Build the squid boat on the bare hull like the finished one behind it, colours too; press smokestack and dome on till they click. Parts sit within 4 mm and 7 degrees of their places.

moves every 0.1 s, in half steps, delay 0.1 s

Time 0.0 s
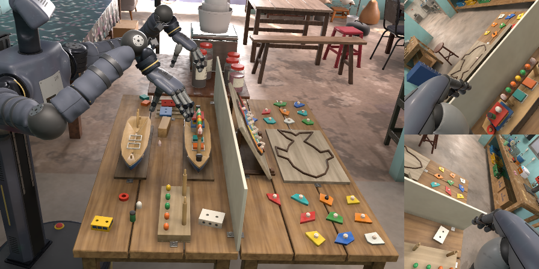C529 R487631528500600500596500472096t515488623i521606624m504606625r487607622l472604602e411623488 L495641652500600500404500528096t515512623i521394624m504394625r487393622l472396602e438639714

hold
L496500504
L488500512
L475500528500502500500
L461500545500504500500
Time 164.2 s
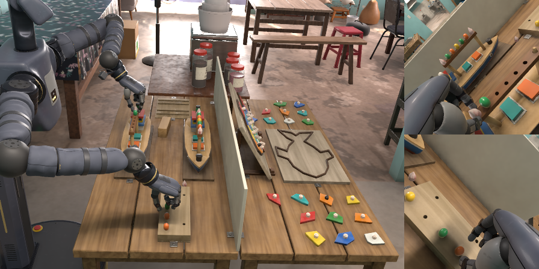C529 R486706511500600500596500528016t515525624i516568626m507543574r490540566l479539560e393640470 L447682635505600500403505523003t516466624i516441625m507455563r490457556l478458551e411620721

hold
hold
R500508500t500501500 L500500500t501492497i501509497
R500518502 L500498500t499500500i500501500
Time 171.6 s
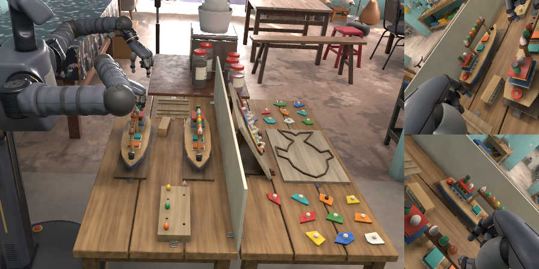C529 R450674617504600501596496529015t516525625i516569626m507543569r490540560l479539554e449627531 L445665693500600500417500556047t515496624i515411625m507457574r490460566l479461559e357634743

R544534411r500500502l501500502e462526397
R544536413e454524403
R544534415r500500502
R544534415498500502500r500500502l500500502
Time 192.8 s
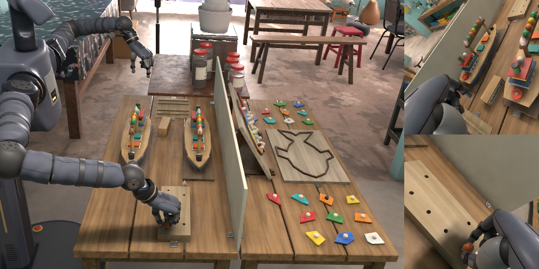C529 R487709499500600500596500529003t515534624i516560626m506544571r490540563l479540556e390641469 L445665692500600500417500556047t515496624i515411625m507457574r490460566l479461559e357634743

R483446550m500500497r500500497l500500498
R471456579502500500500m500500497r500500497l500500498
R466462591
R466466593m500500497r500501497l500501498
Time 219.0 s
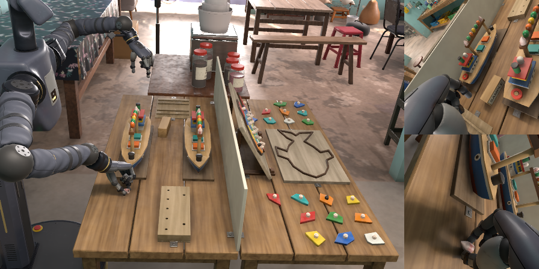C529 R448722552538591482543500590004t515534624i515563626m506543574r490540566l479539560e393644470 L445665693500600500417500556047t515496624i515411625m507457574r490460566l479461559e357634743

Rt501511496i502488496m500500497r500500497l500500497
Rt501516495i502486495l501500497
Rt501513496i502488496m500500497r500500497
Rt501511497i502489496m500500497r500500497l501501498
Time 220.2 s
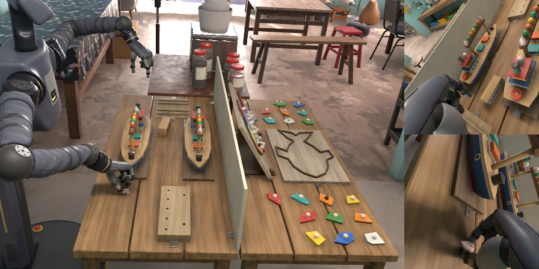C529 R448722552538591482543500590003t515535624i515562625m507544564r490541558l479541553e393644470 L445665692500600500417500556047t515496624i515411625m507457574r490460566l479461559e357634743

R504478500
R516460500
R526448500
R514452508510504510500
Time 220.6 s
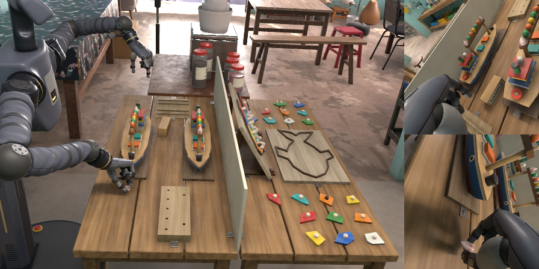C529 R450715552538591482543500590003t515535624i515562625m507545565r490542557l478542552e392642470 L445665692500600500417500556047t515496624i515411625m507457574r490460566l479461559e357634743

R496462518520508520500
R488468524524510522500
R486472526524510524500
R492474526524510524500
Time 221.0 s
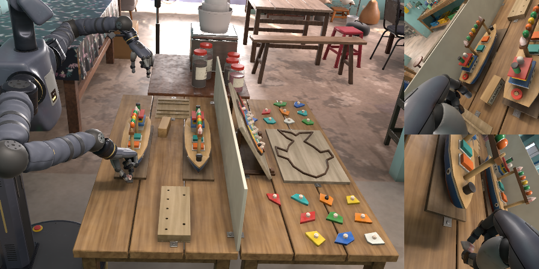C529 R449708555527596492548494588003t515535624i515562625m507545565r490542557l478542552e391640469 L445665692500600500417500556047t515496624i515411625m507457574r490460566l479461559e357634743

R500476526524510524500e510490502
R502476526526510524500e512490502
R502476524526510524500
R502476524524510524500
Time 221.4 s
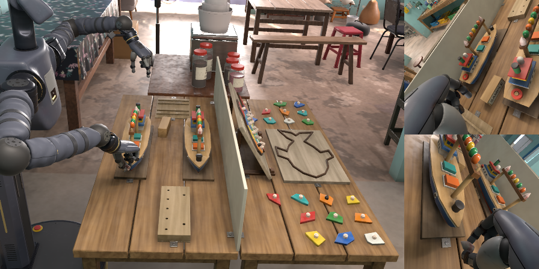C529 R448702563507599512557487581003t515535624i516562625m507545565r490542557l478542552e392639470 L445665692500600500417500556047t515496624i515411625m507457574r490460566l479461559e357633744

R504476524524510524500
R502476524526510524500
R504476524526512524500
R502476524524510524500
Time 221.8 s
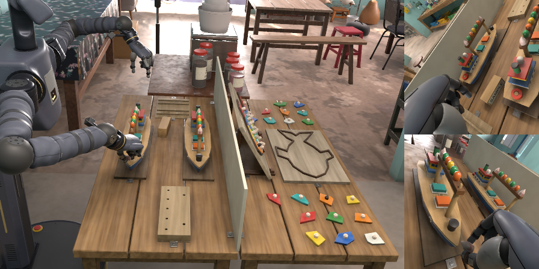C529 R448697568493596528565483574003t515535624i516562625m507545565r490542557l478542552e394638470 L445665692500600500417500556047t515496624i515411625m507457574r490460566l479461559e357633744

R502478524524510524500
R502478524526510524500
R502478524526510524500
R502478524524510524500
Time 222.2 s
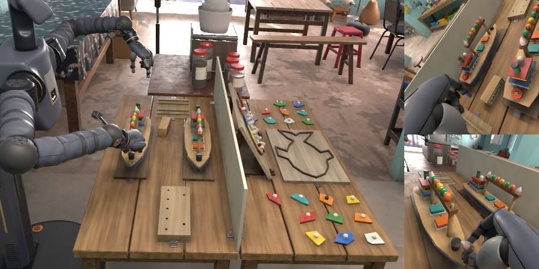C529 R448692574479586547574482565003t515535624i516562625m507545565r490542557l478542552e396639471 L445665692500600500417500556047t515496624i515411625m507457574r490460566l479461559e357633744

R502478526524510524500
R502478526524510522500
R500480524526512524500t501507498i501494499m500500499r500501499
R500480524526510524500
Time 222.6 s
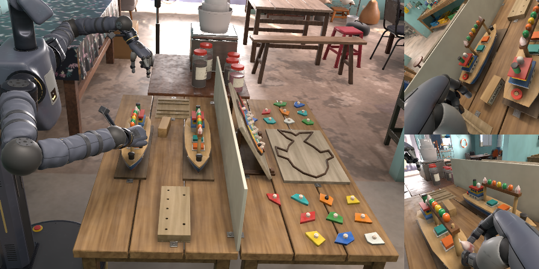C529 R448686580469571564581485556003t515535624i516562625m507545565r490542557l478542552e399640472 L445665692500600500417500556047t515496624i515411625m507457574r490460566l479461559e357633744

R500478526524510524500
R500478526524510524500
R500480526526510524500
R500480526526510524500
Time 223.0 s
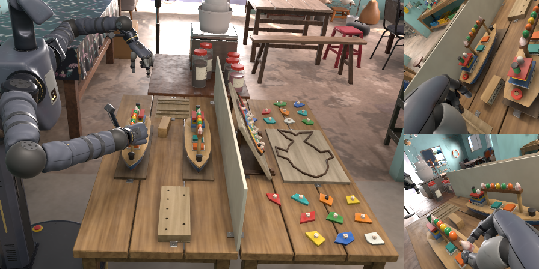C529 R448681586464551578588490547003t515536624i516562625m507545564r490542557l478542552e401643473 L445665692500600500417500556047t515496624i515411625m507457574r490460566l479461559e357633744

R498482526524510522500
R498492522522510520500
R500502518520508518500e498544506
R500512512512504512500e498540506
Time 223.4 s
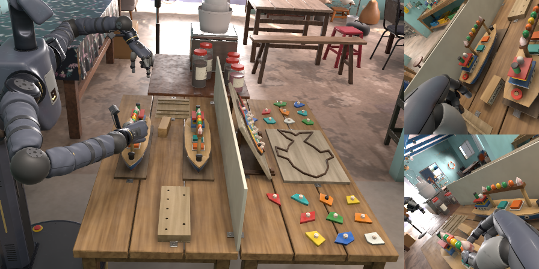C529 R448677592463529588592498539003t516536624i516562625m507545564r490542557l478542552e402649474 L445665692500600500417500556047t515496624i515411625m507457574r490460566l479461559e357633744

R500518504e496526502
R500512502e498514502
hold
hold
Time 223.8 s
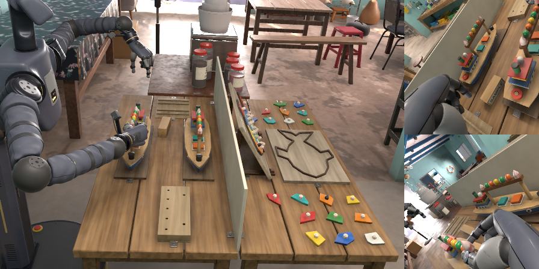C529 R448679594463522590593500537003t516536624i516562625m507545564r490542557l478542552e401656475 L445665692500600500417500556047t515496624i515411625m507457574r490460566l479461559e357634743

hold
R498502498500502500500
R498506496504502500500
R498506496506502500500
R500506496
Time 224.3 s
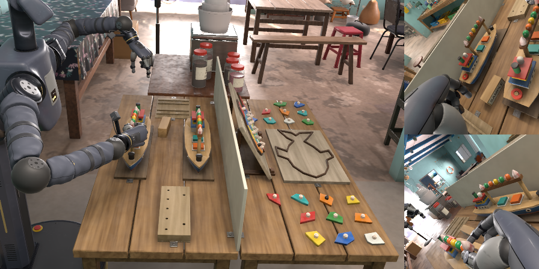C529 R448680594464521591593500537003t516536624i516562625m507545564r490542557l478542552e400657475 L445665692500600500417500556047t515496624i515411625m507457574r490460566l479461559e357634743

R500506498502500500500e490518500
R500504500502500500500
R498504500
R500504500
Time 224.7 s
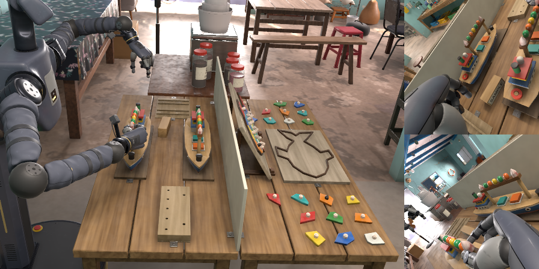C529 R448681593465519592593499536003t516536624i516562625m507545564r490542557l478542552e398660476 L445665692500600500417500556047t515496624i515411625m507457574r490460566l479461559e357634743

R500504500
R500504500e496510502
R500504500e494512502
R500504500e496510502
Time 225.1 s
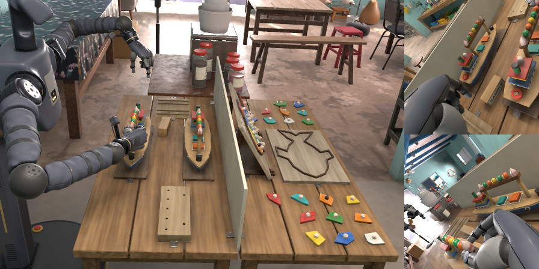C529 R448682593465519592593499536003t516536624i516562625m507545564r490542557l478542552e398662476 L445665692500600500417500556047t515496624i515411625m507457574r490460566l479461559e357634743

R500504500e498508502
R500506500e496510502
R498508500e496510502
R500508500e496510502
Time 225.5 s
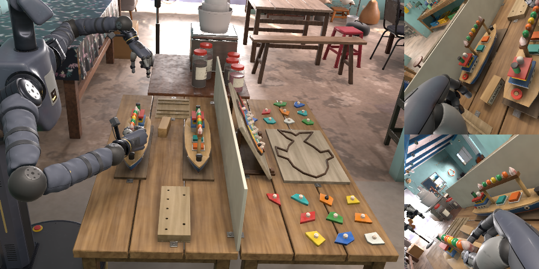C529 R448683593465519592593499536003t516536624i516562625m507545564r490542557l478542552e397664476 L445665692500600500417500556047t515496624i515411625m507457574r490460566l479461559e357634743

R500506500e498508502
R500502500
hold
hold
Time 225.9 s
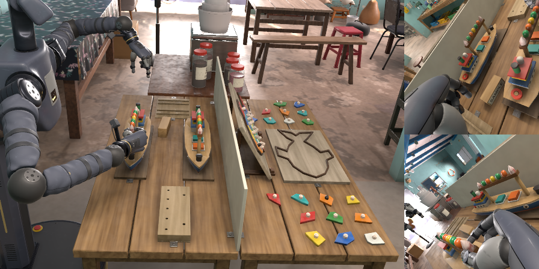C529 R448684593465519592593499536003t516536624i516562625m507545564r490542557l478542552e396665476 L445665692500600500417500556047t515496624i515411625m507457574r490460566l479461559e357634743

Rt499506498 Lt505497501i500496500m500500501
Lt528483500i502484497m499501515r500501505l500500501
Lt551458489i506466488m497471545r498491535l499500516
Lt550436470i508458479m497419544r493448554l493478540
Lt522426456i509468480m499399513r492404530l483435536
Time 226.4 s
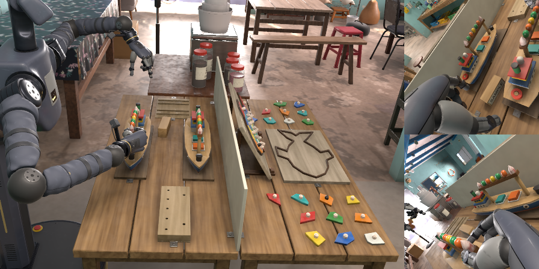C529 R448684593465519592593499536003t516536624i516562625m507545564r490542557l478542552e396665476 L445665692500600500417500556040t557469621i519385618m504445610r490459590l478462570e357634743

Lt492440460m501425485r495412499l482421508
Li503492492l487446489
Lt490489493i500499500m500493495
Lt496505505i494521517m499521513r500506504l499498499
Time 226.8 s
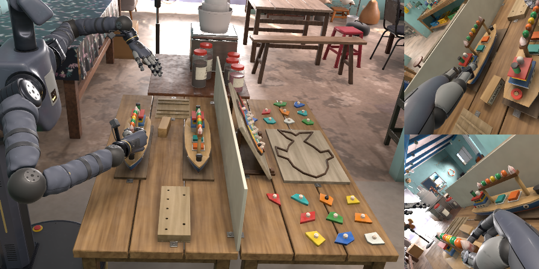C529 R448684593465519592593499536003t516536624i516562625m507545564r490542557l478542552e396665476 L445665692500600500417500556028t562399576i526360600m504353608r483363605l460384592e357634744

Lt493521513i491555528m499569515r502543516l501517510
Lt481534512i492579521m501596481r505585497l511560507
Lt470543501i497567506m503574454r507583460l517574478
Lt471537492i501541496m502532455r505549451l513554461
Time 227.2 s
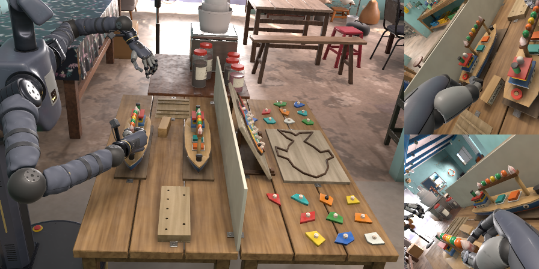C529 R448684593465519592593499536003t516536624i516562625m507545564r490542557l478542552e396665476 L445665692500600500417500556000t546424589i516426629m505441609r486432614l467426603e357634743

Lt482524494i501514497m501506479l509518467
Lt491511496i500505499m500501493
Li500504499r500500494l502500494
Rt499503499i500497499 L500500494500498500500t498501499i500502500l500500496
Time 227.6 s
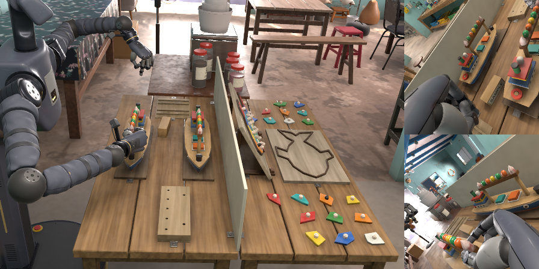C529 R448684593465519592593499536003t516536624i516562625m507545564r490542557l478542552e396665476 L445665692500600500417500556000t523455581i517452625m506456575r490460570l478462563e357634743

R500498500t499500500i500499500 L500502486500496500500t498501499
Rt500499500i500502500 L501508470500490500500
Rt500497500i500503500 L503512450500484500500l500500499
R500494500t500496500i500504500 L503518430500478500500
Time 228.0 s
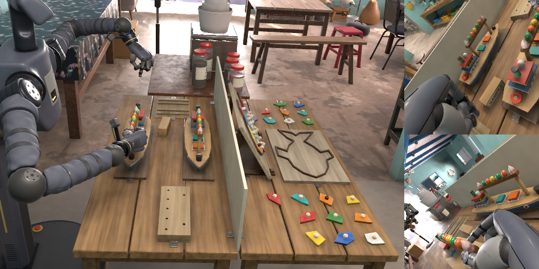C529 R448684593465519592593499536005t516534624i516564625m507545564r490542557l478542552e396665476 L445666688500600500414500551000t521456580i517453624m506456574r490460566l478462560e359633743

R500488500t500495500i500504500m500500501r500500501e498500500 L504522412500470500500
R500472498t500495500i500501500m500499505r500499504l501498503e498494498 L504524402500466500500
R500452498t500496500m500500506l500499503e500480492 L504524400500466500500
R502448494496498498500t500491500i500506500m500500506r500497504l501498503 L502526410498470500500
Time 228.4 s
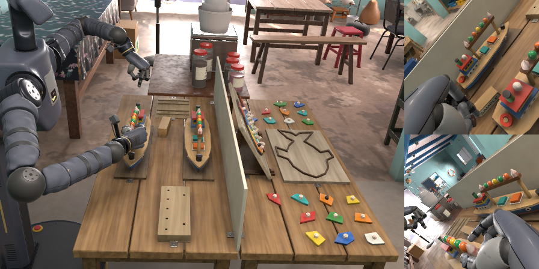C529 R448679593465519592593499536012t516529624i516567625m507544567r490542559l479540553e396664476 L446671668500600501405499530000t521456580i517453624m506456574r490460566l478462560e372629742

R504456486488496492500t500483500i500515500m500500505r500498504l501498503 L503530430498476498500
R508468480480494486500t499478500i499521500m500499504l501498503 L501532456498484498500e559486471
R508476478474492482500l500500502 L500528482e528496483
R508482476472492483500t500491500m500500502r500500502l500500501 L498518496e506506498
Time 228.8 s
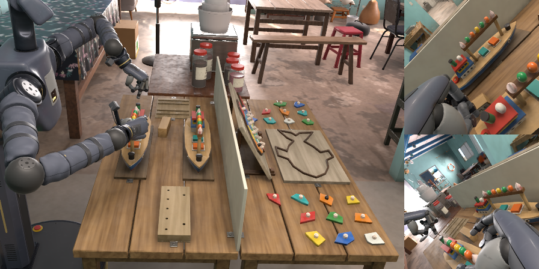C529 R449671589463535586591496540043t515507624i515587626m507543573r490539564l479538558e398653473 L447678655501600500401501515000t521456580i517453624m506456574r490460566l478462560e392624734

R510486474472492483500i500502500l500500501 Le500506500
R510488474472490481500r500501502l500500501
R509486472472490481500
R509486472472492481500l500501501
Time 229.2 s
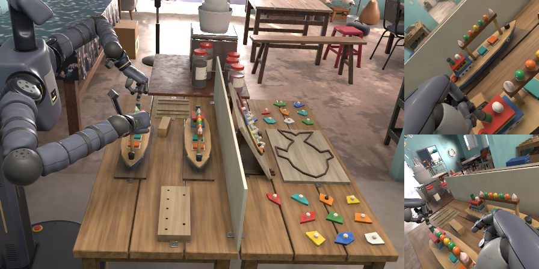C529 R451669583464555575588493547048t515504624i515589626m507544574r490540566l478538559e398648473 L446679655501600500401501515000t521456580i517453624m506456574r490460566l478462560e392625734

R510486474472492481500
R508488474472490483500
R508488474472490483500
R508488474472490481500
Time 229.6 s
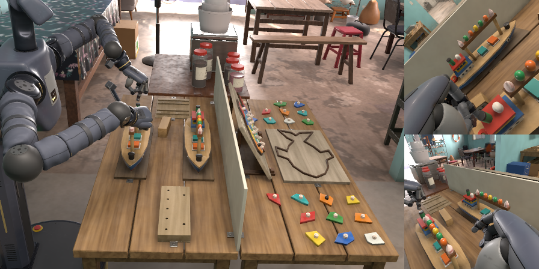C529 R453667577469574559584492554048t515504624i515589626m507544574r490540566l478539559e398645472 L446679655501600500401501516000t521456580i517453624m506456574r490460566l478462560e392625735

R508488474472492481500
R508488474472492483500
R508488476470490483500
R508488476470490481500
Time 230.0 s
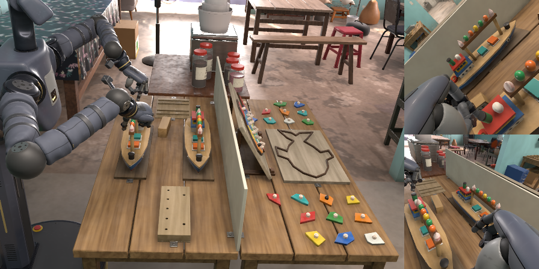C529 R456664569479591536578493562048t515504624i515589626m507544574r490540566l478539559e401643473 L446679655501600500401501516000t521456580i517453624m506456574r490460566l478462560e392625735

R508488474472492481500
R508490474472492481500 L500500500
R506490476472490483500
R506494478472490483500
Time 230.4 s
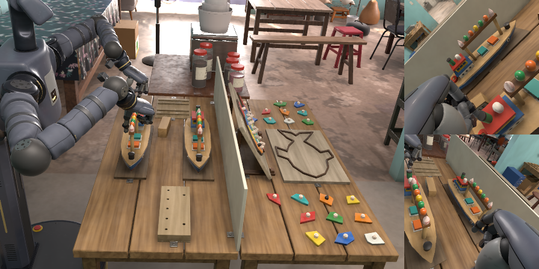C529 R458663563490598517573496568048t515504624i515589626m507544574r490540566l478539559e403641474 L446679655501600500401501516000t521456580i517453624m506456574r490460566l478462560e392625735

R506500480474492482500
R504506484480494486500
R502514490
R500516496
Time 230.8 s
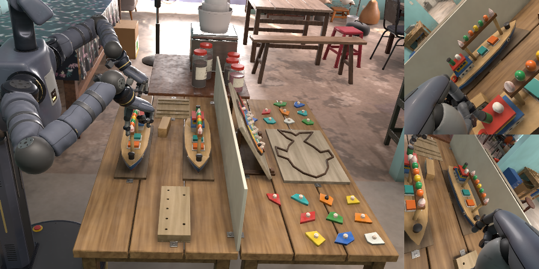C529 R459663559500600500569500572048t515504624i515589626m507544574r490540566l478539559e405641475 L446679655501600500401501516000t521456580i517453624m506456574r490460566l478462560e392625735

R500510498500500500500
hold
hold
L500506500
L500512500
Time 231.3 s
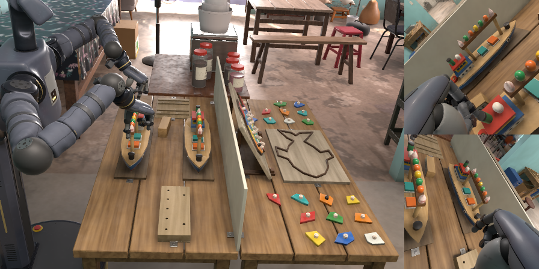C529 R459665558500600500569500572048t515504624i515589626m507544574r490540566l478539559e404641475 L446679655501600500401501516000t521456580i517453624m506456574r490460566l478462560e392625735

L498516502
L498516502
L500514500
L500516500
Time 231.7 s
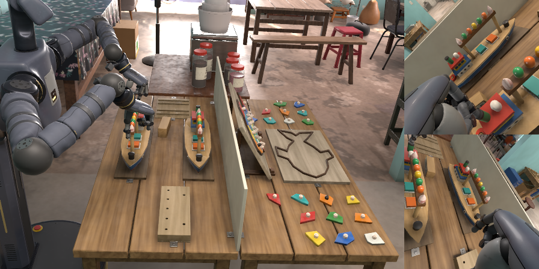C529 R459665558500600500569500572048t515504624i515589626m507544574r490540566l478539559e404641475 L446682655501600500401501516000t521456580i518454624m506456574r490460566l478462560e392626735

L498520502
L498524502
Li499497501
Li499494502
